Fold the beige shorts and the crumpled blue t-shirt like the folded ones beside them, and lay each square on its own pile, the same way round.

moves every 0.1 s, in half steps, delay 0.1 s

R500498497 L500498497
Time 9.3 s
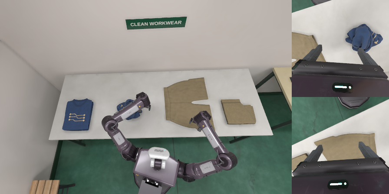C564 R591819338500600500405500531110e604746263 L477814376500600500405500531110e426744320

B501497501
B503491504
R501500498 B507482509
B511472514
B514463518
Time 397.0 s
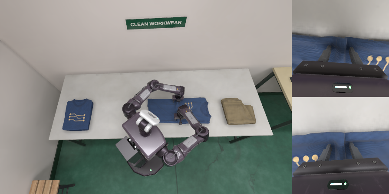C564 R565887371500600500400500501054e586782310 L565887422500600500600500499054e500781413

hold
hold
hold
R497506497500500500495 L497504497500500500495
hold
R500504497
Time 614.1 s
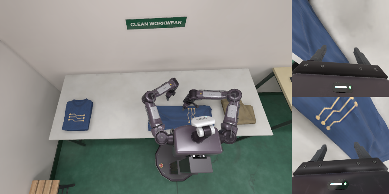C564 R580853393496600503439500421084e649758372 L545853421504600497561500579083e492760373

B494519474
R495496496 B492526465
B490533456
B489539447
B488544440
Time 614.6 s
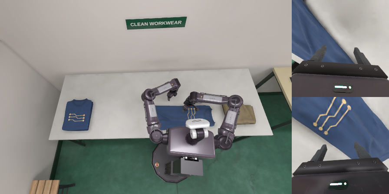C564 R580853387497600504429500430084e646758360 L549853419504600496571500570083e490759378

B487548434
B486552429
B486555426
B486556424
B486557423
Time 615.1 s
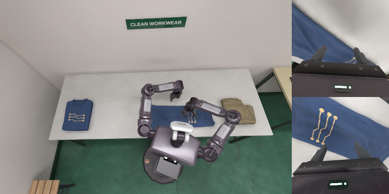C564 R578853375498600504413500451084e635758331 L557853414502600495587500549083e489760389

B486556423
B486555425
B486552429
B487548434
B489543441
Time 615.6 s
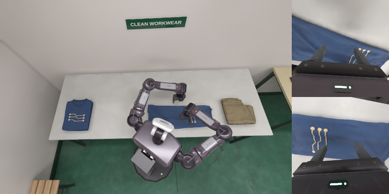C564 R573853363499600505402500479084e614758305 L563853407501600495598500522083e492760402

B490539448
B491533456
B492525464
B494518474
B496511485
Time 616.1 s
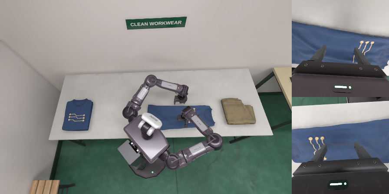C564 R567853357500600505400500496084e597758291 L566854402500600495600500504083e495760410

B499504494
hold
hold
hold
hold
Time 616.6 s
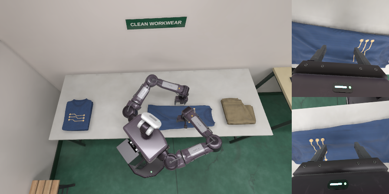C564 R568853356500600505400500498084e594758289 L567854401500600495600500502083e496760411

hold
hold
hold
R498502499 L498502499
R498516499 L500514497
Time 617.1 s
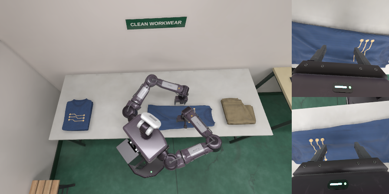C564 R567853356500600505400500498084e594758289 L566853401500600495600500502083e496760411

R499532502497500500500 L501530496503500500500
R500548503 L501548496506502500500
R500560503497502500500 L501560496506502500500
R499566502496502499500 L500566494504502501500
R497566500496502499500e491536529 L498566496504502501500
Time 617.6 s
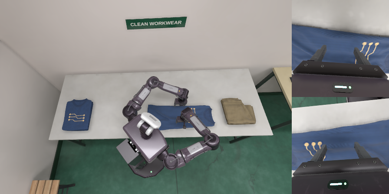C564 R568866357500600502400500499084e594764293 L567866400500600498600500501083e499765410

R498566499e492536522 L498566499504500498500
R498562499500500500500e493536518 L498562499
R497552497 L497552497
R498538499 L498538499
R498520499 L497520500
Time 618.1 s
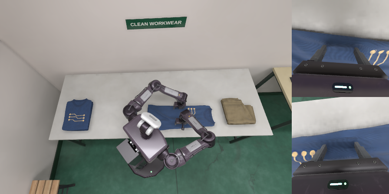C564 R567883357500600500400500499084e592774299 L567883400500600500600500501083e502775408

R498504499 L498504499
hold
hold
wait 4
R498500499 L498500499
R498502499 L498502499
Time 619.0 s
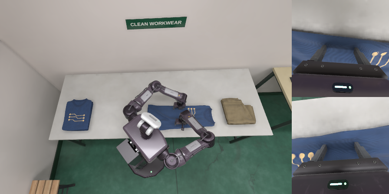C564 R567884357500600500400500499084e592776299 L567884400500600500600500501083e503777408

R498504499 L497504497
R498504499 L498504499
R498504499 L498506499
R500504497 L497506497
R500504497 L497504497
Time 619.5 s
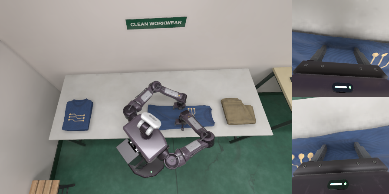C564 R567886357500600500400500499084e591776299 L567886400500600500600500501083e503778407

R498504499500500500494 L498504499500500500494
R498504499 L498504499
R498504499 L497504497
R498504499
hold
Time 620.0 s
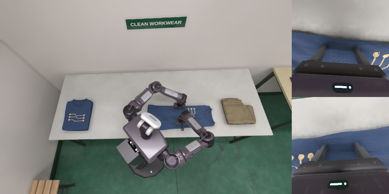C564 R567887357500600500400500499078e591777299 L567887400500600500600500501083e503779407

L498504499
R498502499500500500495 L498504499500502500496
R498504499
L497502500500500500500
hold
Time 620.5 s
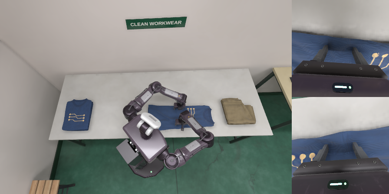C564 R567887357500600500400500499073e591777299 L567887400500600500600500500074e504779407

R498502499500500500495 L498504499500500500494
hold
hold
hold
R500504497500500500494 L496502499500500500495
hold
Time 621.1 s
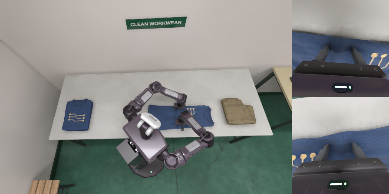C564 R567887357500600500400500499063e591777299 L567887400500600500600500501063e504779407

L498504499
hold
R498502499500500500496 L498504499500500500495
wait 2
R500504497
R500504497500500500494 L497504500500500500495
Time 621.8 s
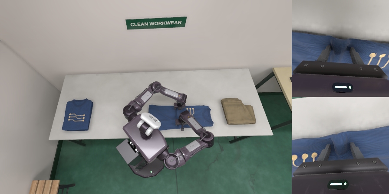C564 R567887357500600501400500499059e591777299 L567887400500600500600500501058e504779407

hold
hold
hold
R497502497500500500495 L498504499500500500494
hold
R498504499
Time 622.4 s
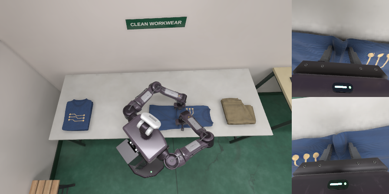C564 R567887357500600501400500499048e591777299 L567887400500600500600500500048e504779407

hold
R498504499499500502495 L496504499500500500495
hold
R500502497500500500494 L498504499500498500495
hold
R498504499500500500495 L497504497500500500495
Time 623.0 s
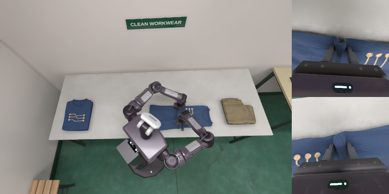C564 R567887357500600500400500499038e591777299 L567887400500600500600500501038e504779407

hold
R497504497500500500495 L497504500500500500494
hold
R500504497500500500494 L497504500500500500495
hold
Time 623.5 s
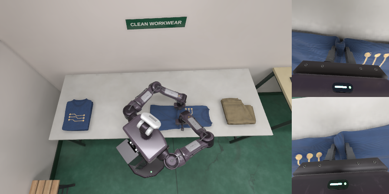C564 R567887357500600501400500499029e591778299 L567887400500600500600500501028e504779407

R500504497498500499490 L498504499500500500490
R498504499498500499490 L498504499500500500490
R498504499500500500493 L496504499500500500493
R498504496500500500493 L496504499500500500493
hold
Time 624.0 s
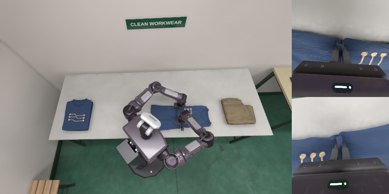C564 R567887357500600500400500499008e591777300 L567887400500600500600500501008e503779407

R500502497
hold
R500504497
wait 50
R500496497 L497498500
R500488497 L497490500
R500480497 L498480499
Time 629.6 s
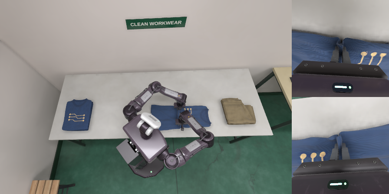C564 R567886357500600500400500499008e591777299 L567887400500600500600500501008e503779407

R497472497501500498500 L497472497500500497500
R497464497503502497500 L497464500
R497460497503500497500 L498458499497500497500
R498454499503500497500 L498454499497500497500
R498448499501500496500 L497448500498500496500
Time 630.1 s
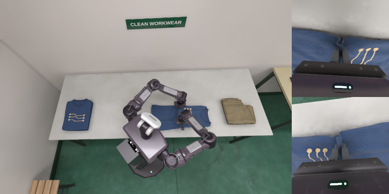C564 R567877357502600502400502499008e593773297 L567878400502600498600498501008e500774410

R500442497501500496500e502464491 L498442499498500496500
R498438496503500497500e501462490 L498436499497500497500
R498434499504500495500e499466492 L498434499497500497500
R500434497e499462489 L498434499497500495500
R498434499503502497500e495456490 L497434500
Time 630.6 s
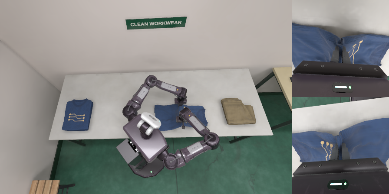C564 R567860357506600504400506499008e593763294 L567861400506600496600494501008e495765413

R498434499502502494500e490444494 L497432497497500497500
R498432499502500494500e484438494 L497432497497500495500
R500432497502500494500e481436492 L497432497498500493500
R500430497503498490500e479442490 L496430499497498492500
R500428497503498487500e474436491 L497426497495496488500
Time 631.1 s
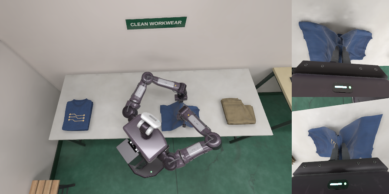C564 R568842357512599507401512500008e590747291 L567842400512599494599489502008e488757416

R500424497503498487500e468434491 L494424498496494486500
R501420498505498485500e462432486 L494420498497494485500
R501422498505498485500e458434485 L494422498497496485500
R501426498503498487500e462446486 L494424498496496486500
R501430498505498485500e459448483 L497430497496494486500
